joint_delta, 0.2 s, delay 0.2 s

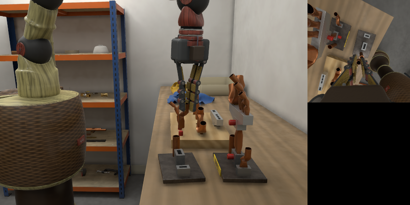R joints 21 28 20 74 3 61 36, 652 -220 184, -5 6 -100, -85 -53 1, 13. Torso joints 260. Camera 690 -920 345, -18 96 -22, 98 18 -2

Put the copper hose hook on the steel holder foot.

R583584478415506517562487
